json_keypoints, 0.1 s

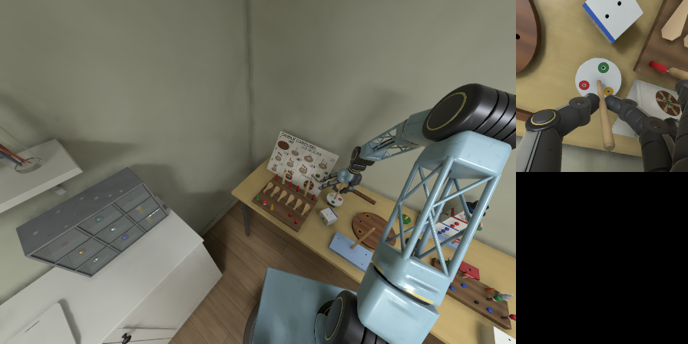R 726 -86 944, 2 5 -100, 14 99 6, 4, tips 0 -14 175, 30 104 172, 0 13 178, -30 104 172. Base. Camera 17 223 1759, 66 17 -74, 25 -97 0
{"arm": {"points": [723.3, -92.4, 1063.5, 724.1, -97.6, 943.0, 727.5, -74.2, 944.3], "thumb": [0.0, -14.4, 175.2], "index": [30.3, 104.4, 171.6], "middle": [0.0, 12.6, 177.6], "ring": [-30.3, 104.4, 171.6]}, "base": [0.0, 0.0, 0.000]}

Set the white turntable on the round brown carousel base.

{"arm": {"points": [722.8, -93.6, 1068.3, 723.7, -97.0, 947.9, 726.6, -77.3, 949.1], "thumb": [0.0, -0.8, 169.5], "index": [30.3, 97.4, 175.6], "middle": [0.0, -8.3, 167.6], "ring": [-30.3, 97.4, 175.7]}, "base": [0.0, 0.0, 0.001]}
